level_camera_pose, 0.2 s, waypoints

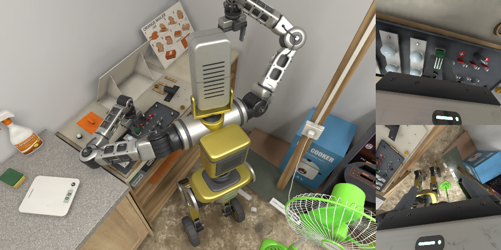R 156 650 987, 0 100 0, 90 0 43, 110. L -339 1028 798, 1 100 0, 56 0 83, 19. Base. Camera 1088, -4 78 62, 100 6 0
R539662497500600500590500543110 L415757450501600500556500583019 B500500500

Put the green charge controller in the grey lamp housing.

L415759450501600500556500583000
